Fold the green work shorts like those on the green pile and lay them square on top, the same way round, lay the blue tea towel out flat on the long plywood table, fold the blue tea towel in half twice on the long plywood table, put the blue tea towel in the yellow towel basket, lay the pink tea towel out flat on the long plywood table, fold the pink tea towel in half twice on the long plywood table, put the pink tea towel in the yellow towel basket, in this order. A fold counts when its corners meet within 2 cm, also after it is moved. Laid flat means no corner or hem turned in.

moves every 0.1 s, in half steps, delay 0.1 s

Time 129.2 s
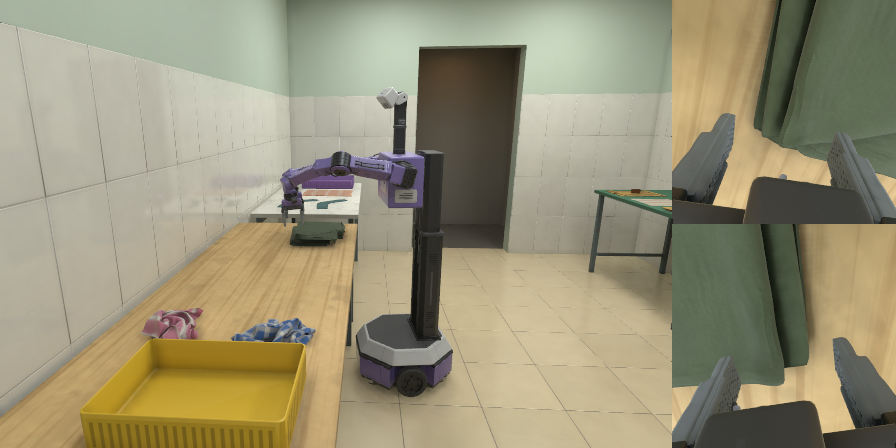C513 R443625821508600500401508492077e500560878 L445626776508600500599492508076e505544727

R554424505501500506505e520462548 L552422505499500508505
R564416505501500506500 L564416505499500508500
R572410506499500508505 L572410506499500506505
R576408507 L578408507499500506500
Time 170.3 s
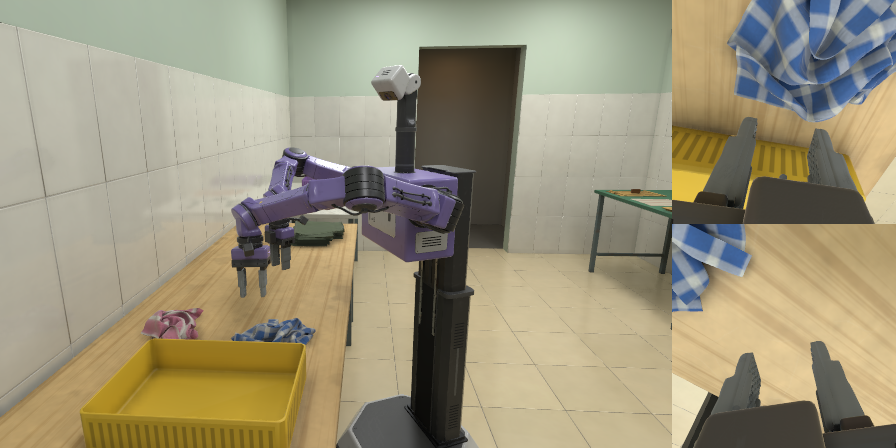C513 R454612576500600501433500574043e458536657 L441613521503599488600497495043e513536493

R495536457498548502500 L465532478496514499500
R495540457498544500500 L467536478496510499497
R495546457496540499500 L469544478
R495554457496536499495 L471554481
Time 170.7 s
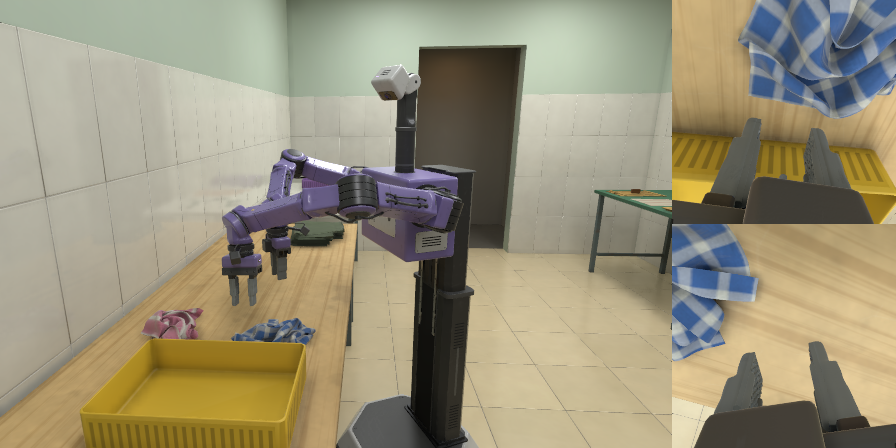C513 R453618569500600500455500589040e458537649 L436618517503599486599495487037e510540496

R495562461496536499500e495530457 L473562479e481550515
R494566462496534499500e497536459 L475568481500500502496e482554511
R496566467496532499500 L477566482
R497560469496528499497 L481562482
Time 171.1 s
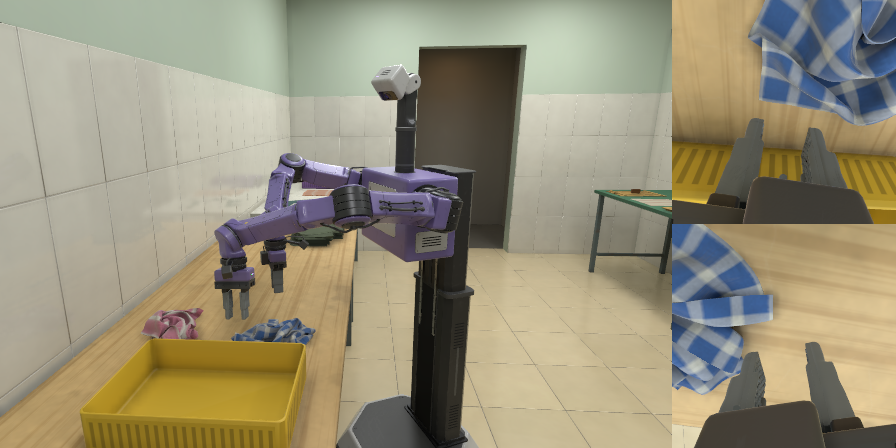C513 R452627563501600498474502596035e457541642 L431626514503599486599495486033e506548498

R496552475496524499500 L484552487
R499542482496518499500 L488542488
R498530487498514502500 L491530492
R499520492 L495522495
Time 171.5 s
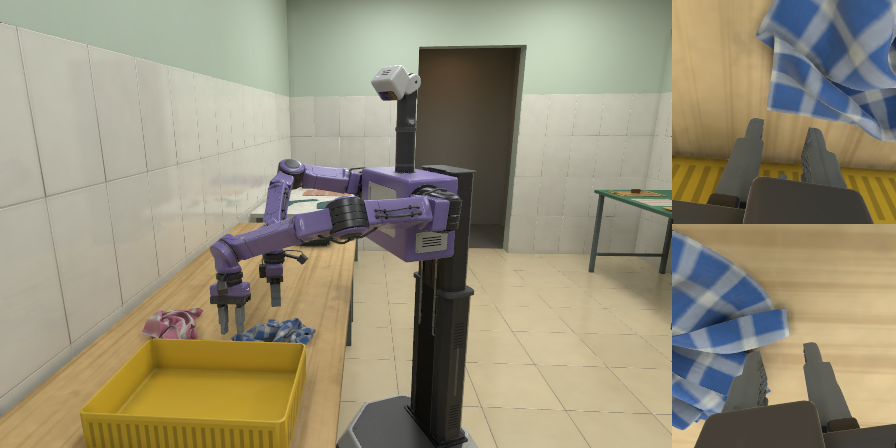C513 R452635559501600496487504599032e457545637 L429635512503599486599495486033e505554501

hold
R500506498500502500500
R500502498
hold
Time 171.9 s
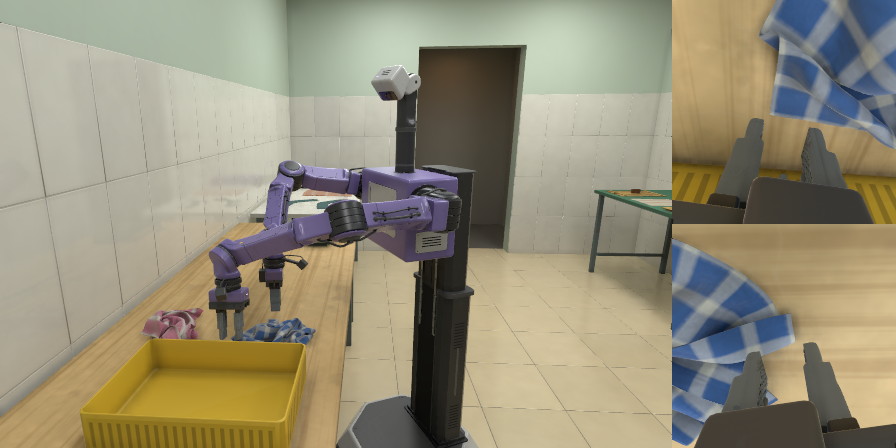C513 R451638558500600496491504600032e457546635 L428638511502599485599496486033e504556502

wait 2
R500502500 L500502500
R500506500 L500506498
R500512498 L500512498
R500514498e498514500 L500514498
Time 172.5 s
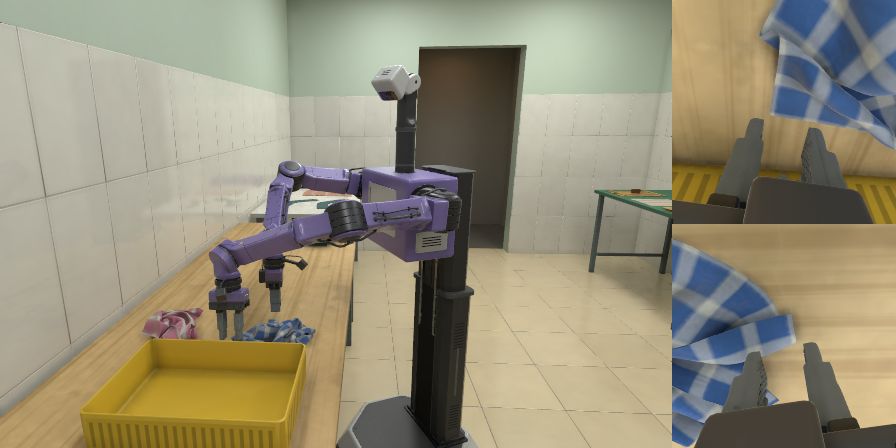C513 R451638557500600496491504600032e457546635 L428638511502599485599496486033e504556502

R500516498 L500516498
R500516498 L501516496500502500500
R500516498 L501516496
R500516498498500502500 L501514496
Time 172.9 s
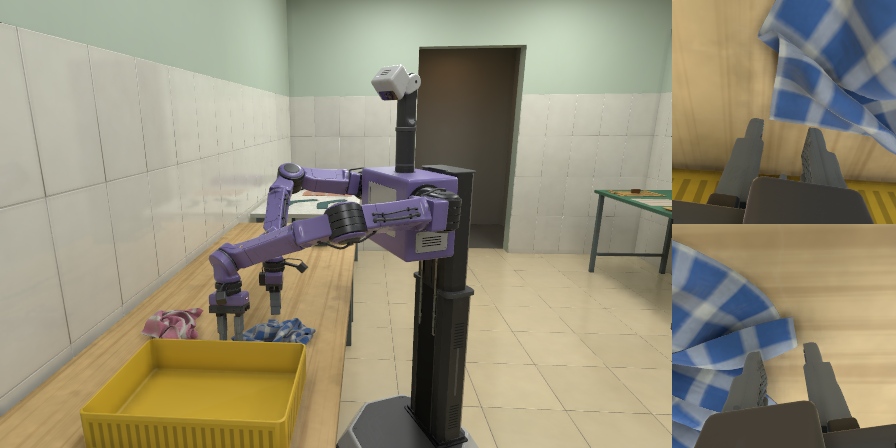C513 R451641557501600496491504600032e457549634 L428641511502599485599496485033e504558502

R502516498 L502514498
R502516498 L502516500
R502516500 L502516500
R500516500 L500516500
